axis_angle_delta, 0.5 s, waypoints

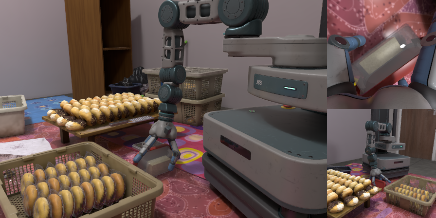R 355 -339 40, 25 14 -96, 52 -86 1, 102, tips 0 -60 158, 124 0 138, 0 61 157, -124 0 138. Camera 658 589 476, -32 -92 -23, -94 33 -1

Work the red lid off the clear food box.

position: 0.1 0.0 -0.5; rotation: 0.35 0.94 -0.01 0.5; gripper: 10.1; thumb: 0.0 0.0 0.0; index: 0.0 0.0 0.0; middle: 0.0 0.1 0.0; ring: 0.0 0.0 0.0
